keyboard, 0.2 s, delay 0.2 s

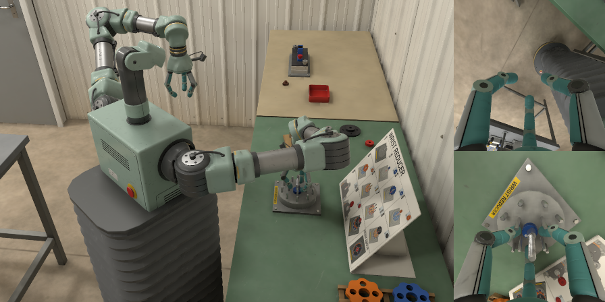R 217 1035 1209, 0 100 0, 100 0 7, 35, tips 0 -24 147, 22 14 146, -23 14 146. L -190 769 1445, 0 100 0, 82 0 -57, 45, tips 0 31 147, 27 -15 147, -27 -15 147. Base. Camera 1965, -2 59 81, 100 4 0

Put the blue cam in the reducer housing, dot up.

R> d1 r26 s5 x1 thumb 0 -1 0 L> x1
